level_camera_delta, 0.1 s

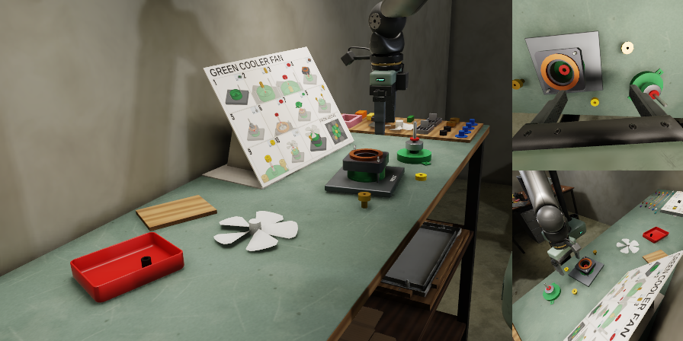R 272 283 1094, 0 100 0, 43 0 90, 100. Base. Camera 404, -2 33 95, 100 7 0

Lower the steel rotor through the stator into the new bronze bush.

R535493533500500500500 B500500500
